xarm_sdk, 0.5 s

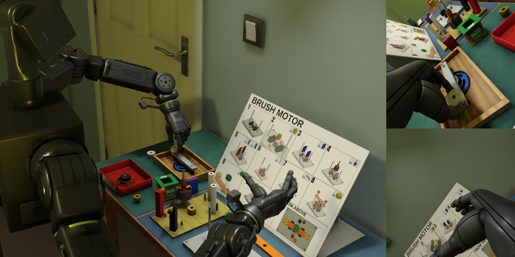R 506 -220 249, 42 89 16, 90 -43 1, 81, tips 13 -10 103, 18 89 104, 3 90 105, -11 90 102, -24 88 86. L 523 309 56, 0 1 -100, -12 99 1, 16, tips 14 -20 104, 12 -58 105, 6 -38 52, -9 -36 47, -18 -35 43. Base. Camera -99 -1059 884, 40 80 -45, 90 -45 0
right.set_servo_cartesian([505.7, -220.0, 249.4, 2.9, -80.6, -118.4])
right.set_gripper_position(850)
right.move_thumb(12.5, -10.4, 103.3)
right.move_index(17.8, 89.0, 104.3)
right.move_middle(3.3, 89.6, 105.3)
right.move_ring(-10.6, 89.9, 102.2)
right.move_little(-23.6, 87.9, 85.8)
left.set_servo_cartesian([523.1, 308.9, 55.5, 179.3, -0.1, -173.4])
left.set_gripper_position(164)
left.move_thumb(13.8, -20.1, 104.4)
left.move_index(12.3, -58.3, 105.0)
left.move_middle(5.9, -38.2, 52.5)
left.move_ring(-8.6, -35.9, 46.9)
left.move_little(-18.2, -34.6, 42.9)
base.move(0.0, 0.0, 0.0)

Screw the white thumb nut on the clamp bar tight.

right.set_servo_cartesian([505.2, -220.0, 249.8, 2.9, -80.7, -118.5])
left.set_servo_cartesian([521.2, 308.7, 55.4, 179.6, 0.0, -115.9])
left.set_gripper_position(228)
left.move_thumb(12.8, -15.0, 104.4)
left.move_index(12.4, -62.6, 105.0)
left.move_middle(4.9, -36.7, 62.0)
left.move_ring(-8.5, -34.5, 53.2)
left.move_little(-18.4, -33.8, 48.2)
base.move(-0.1, 0.0, 0.0)
